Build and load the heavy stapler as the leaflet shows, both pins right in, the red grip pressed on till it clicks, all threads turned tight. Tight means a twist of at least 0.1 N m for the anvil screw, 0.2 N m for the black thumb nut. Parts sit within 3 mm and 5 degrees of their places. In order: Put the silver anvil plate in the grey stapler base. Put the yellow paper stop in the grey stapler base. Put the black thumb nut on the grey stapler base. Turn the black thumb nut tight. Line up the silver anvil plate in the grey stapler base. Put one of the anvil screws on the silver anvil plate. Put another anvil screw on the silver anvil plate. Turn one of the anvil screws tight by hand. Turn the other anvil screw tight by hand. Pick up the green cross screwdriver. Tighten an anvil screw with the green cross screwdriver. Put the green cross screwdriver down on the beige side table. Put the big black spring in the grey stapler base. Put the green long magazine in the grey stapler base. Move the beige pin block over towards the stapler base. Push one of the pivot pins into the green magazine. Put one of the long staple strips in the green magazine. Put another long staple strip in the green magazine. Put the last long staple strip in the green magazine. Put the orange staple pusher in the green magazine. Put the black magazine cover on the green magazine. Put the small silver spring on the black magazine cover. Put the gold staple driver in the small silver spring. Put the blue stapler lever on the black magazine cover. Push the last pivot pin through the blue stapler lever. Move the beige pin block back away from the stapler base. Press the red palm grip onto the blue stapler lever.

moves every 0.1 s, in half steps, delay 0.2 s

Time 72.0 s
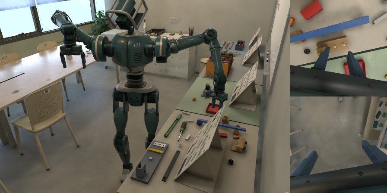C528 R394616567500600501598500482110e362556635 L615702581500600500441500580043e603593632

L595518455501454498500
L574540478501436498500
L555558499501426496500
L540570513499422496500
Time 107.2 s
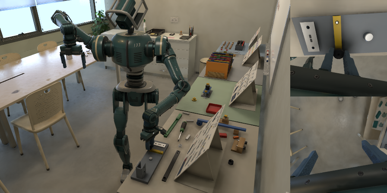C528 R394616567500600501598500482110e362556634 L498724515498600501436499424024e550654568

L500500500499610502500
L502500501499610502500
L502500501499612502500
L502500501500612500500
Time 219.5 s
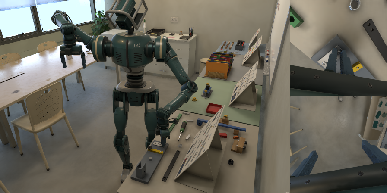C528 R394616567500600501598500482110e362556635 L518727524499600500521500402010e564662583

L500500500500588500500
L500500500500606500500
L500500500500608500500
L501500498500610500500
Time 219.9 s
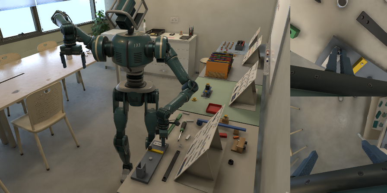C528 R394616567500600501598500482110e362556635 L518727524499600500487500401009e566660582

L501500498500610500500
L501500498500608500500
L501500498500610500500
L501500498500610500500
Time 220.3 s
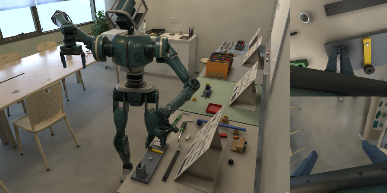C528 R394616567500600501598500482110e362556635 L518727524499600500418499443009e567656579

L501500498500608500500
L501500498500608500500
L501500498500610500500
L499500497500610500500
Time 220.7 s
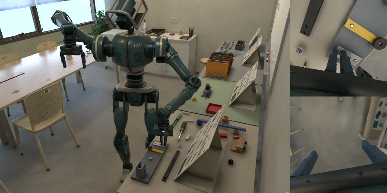C528 R394616567500600501598500482110e362556635 L518727524500600500401500513009e569652577

L498500499500610500500
L498500499499610502500
L498500499499610502500
L500500500500610500500
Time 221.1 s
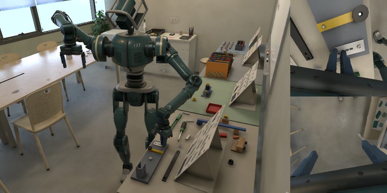C528 R394616567500600501598500482110e362556635 L518727524500600500452500588009e569649575

L500500500500608500500
L500500500500608500500
L499500502500602500500
L499500502500564500500
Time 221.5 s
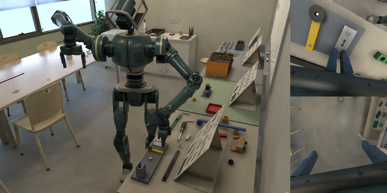C528 R394616567500600501598500482110e362556635 L518727524499600499533501595009e570646573

hold
L499500502503504499500
hold
L499500502500500500500
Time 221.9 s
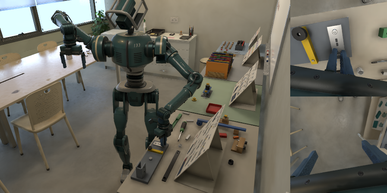C528 R394616567500600501598500482110e362556635 L518727524499600499573501568009e570644573

hold
hold
L499500502500546500500
L499500502502592501500
L499500502502608501500
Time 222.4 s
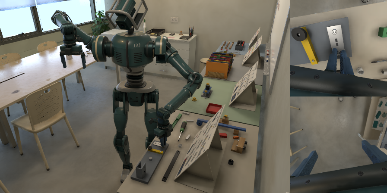C528 R394616567500600501598500482110e362556635 L518727524499600499574501568009e570644572

L499500502500610500500
L501500503500610500500
L501500503501602498511
L501500503501562498500
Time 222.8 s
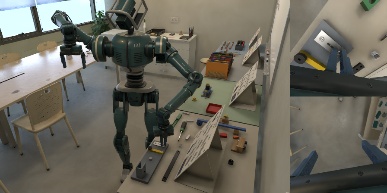C528 R394616567500600501598500482110e362556635 L518727524499600499600501498009e570642571

L501500503500522500500
hold
L500500500500492500500
L500500500500452500500
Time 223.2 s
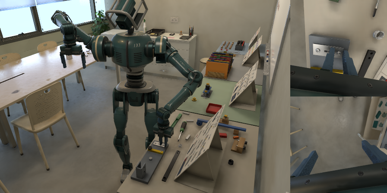C528 R394616567500600501598500482110e362556635 L518727524499600499588500452020e570641570

L500500500500412500500
L500500500500394500500
L501500498500390500500
L501500498500390500500
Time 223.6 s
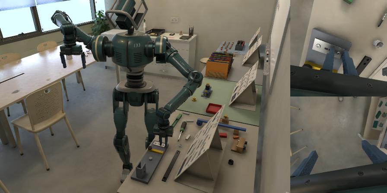C528 R394616567500600501598500482110e362556635 L518727524499600499599501484020e570642571

L498500499500392500500
L498500499500392500500
L500502500500390500500
L500500500498390499500
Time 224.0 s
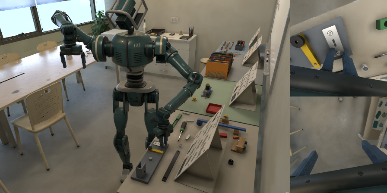C528 R394616567500600501598500482110e362556635 L518727524500600500578501562020e570644572

L499500502500390500500
L500500500500390500500
L501500498500390500500
L500500500498390499500
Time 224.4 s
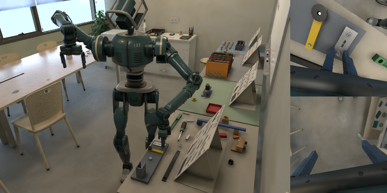C528 R394616567500600501598500482110e362556635 L518727524499600500506500600020e569647574

L500502500498392499500
L500500500500392500500
L500500500500390500500
L498500499500390500500
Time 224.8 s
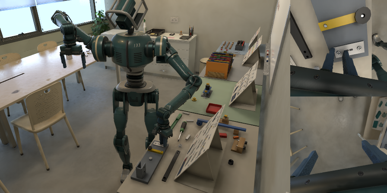C528 R394616567500600501598500482110e362556635 L518727524500600500430500572020e569650576

L498500499500390500500
L500500500498390499500
L500500500498392499500
L500500500500392500500
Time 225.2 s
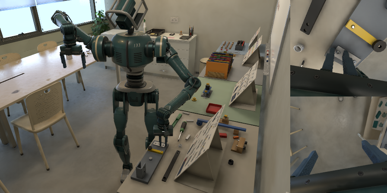C528 R394616567500600501598500482110e362556635 L518727524499600500400499496020e568654578

L500500500500390500500
L500500500500390500500
L500500500500390500500
L498500499500392500500
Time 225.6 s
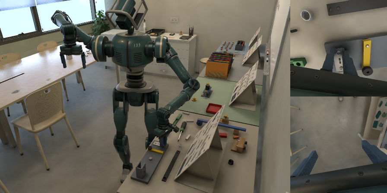C528 R394616567500600501598500482110e362556635 L518727524499600500428499431020e567657580

L500500500500400500479
L500500500500436500500e497506503
hold
hold
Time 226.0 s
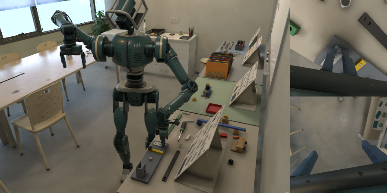C528 R394616567500600501598500482110e362556635 L518727524499600500511500401019e565662583

L500500500500508500500
L500500500500546500500
L500500500500586500500
L500500500500602500500
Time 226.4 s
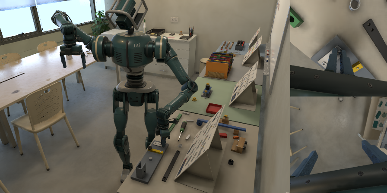C528 R394616567500600501598500482110e362556634 L518727524499600500520500402010e565661583

L500500500500606500500
L500500500500606500500
L500500500500606500500
L500500500500606500500
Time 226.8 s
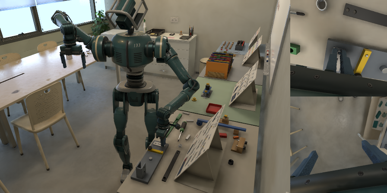C528 R394616567500600501598500482110e362556635 L518727524499600500449499414009e567657580

L500500500500606500500
L500500500500606500500
L500500500500600500500
L500500500500562500500
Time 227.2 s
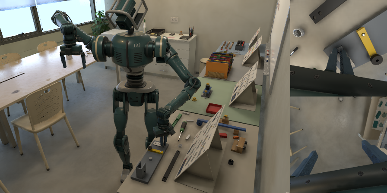C528 R394616567500600501598500482110e362556635 L518727524499600500403499477009e568654578

hold
hold
L498500499500500500500
L498500499500508500500
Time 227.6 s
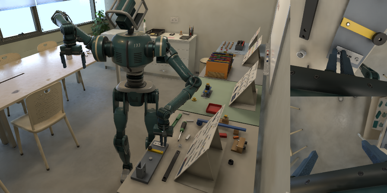C528 R394616567500600501598500482110e362556635 L518727524499600500403499524009e569652577

L498500499500542500500
L498500499500574500500
L498500499500568500500
L498500499500546500500
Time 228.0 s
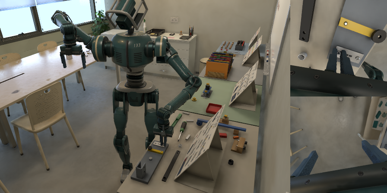C528 R394616567500600501598500482110e362556634 L518727524499600500405499531009e569651576

L498500499500536500500
L498500499500534500500
L498500499500532500500
L498500499500536500500
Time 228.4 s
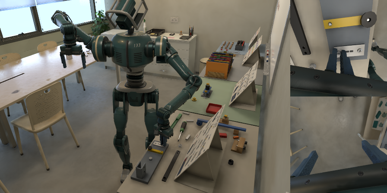C528 R394616567500600501598500482110e362556635 L518727524500600500428500569009e569650575

L498500499500560500500
L500500500500586500500
L499500502500598500500
L499500502502598501500
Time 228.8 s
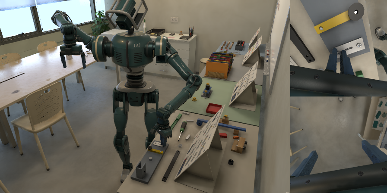C528 R394616567500600501598500482110e362556635 L518727524500600500458500591009e569648575

L499500502502598501500
L499500502502600501500
L499500502500600500500
L499500502500598500500
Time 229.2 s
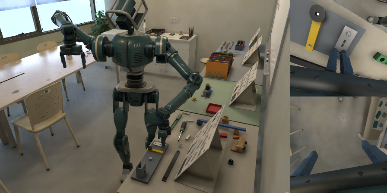C528 R394616567500600501598500482110e362556635 L518727524500600499531501595009e570646573

L499500502502598501500
L499500502503596499500
L500500500500470500500
hold
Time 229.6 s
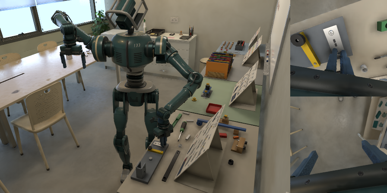C528 R394616567500600501598500482110e362556635 L518727524499600499587501549010e570643572

hold
hold
hold
L501500498498500499512
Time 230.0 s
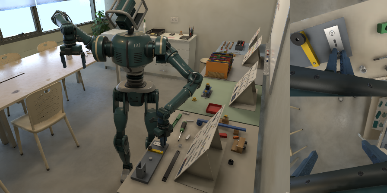C528 R394616567500600501598500482110e362556635 L518727524499600500580501560009e570644572

hold
hold
hold
hold
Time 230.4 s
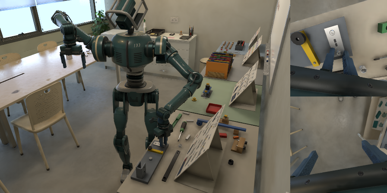C528 R394616567500600501598500482110e362556635 L518727524499600499580501560021e570644572

hold
L503482505499492502530
L503468511497482501500
L504474514495460503500
L503492516492436506500
L505502518493426508500
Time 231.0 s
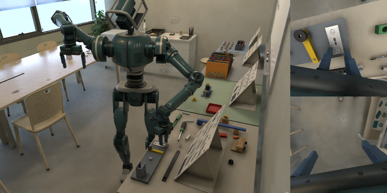C528 R394616567500600501598500482110e362556634 L518723525499600498576502565035e572642573

L504504520492426510500
L505506523492426510500
L505506523492426512500
L505506523493426515500
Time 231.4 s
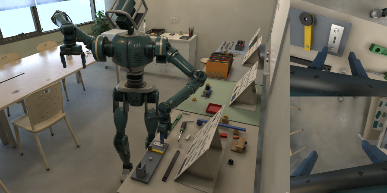C528 R394616567500600501598500482110e362556635 L519722529496600491533510594051e577643578

L505504523495426515500
L505504523495426515500
L505506523496426518500
L505506523496426520500
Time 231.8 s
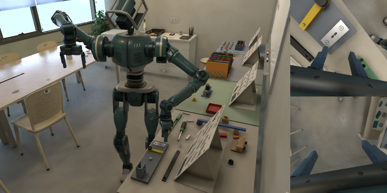C528 R394616567500600501598500482110e362556635 L520723533493598484484515598051e582645585

L508504521495428522500
L510502522497428522500
L510502522498428525500
L510502522498428525500
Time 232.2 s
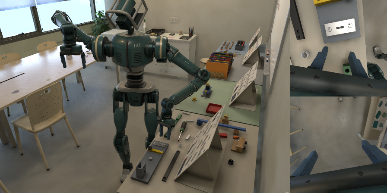C528 R394616567500600501598500482110e362556635 L522724539490596475428510568051e586646592

L513500523500428525500
L513500523499430529500
L516500522499430529500e521488532
L516498522501432530500
